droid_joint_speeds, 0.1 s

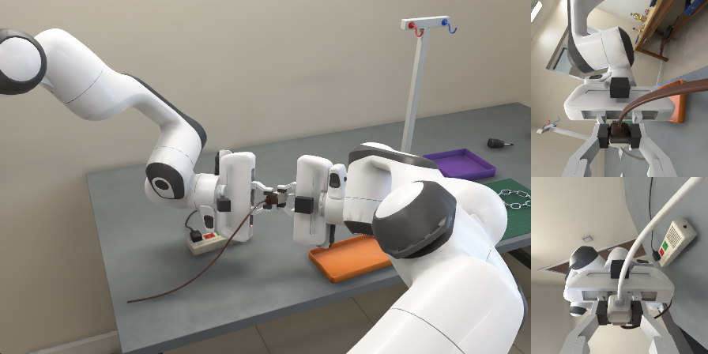R joints -17 68 52 80 47 58 -195, 703 36 153, -21 98 -8, -28 -14 -95, 25. L joints -12 38 28 113 107 66 -48, 664 55 162, 28 -96 6, -28 -14 -95, 22. Camera -153 -465 753, 74 47 -48, 54 -84 1

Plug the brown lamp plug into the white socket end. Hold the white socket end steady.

[0.01, 0.02, 0.01, -0.02, -0.02, 0.04, -0.02, 1.00, 0.02, 0.05, -0.01, -0.08, -0.02, -0.02, 0.03, 1.00]
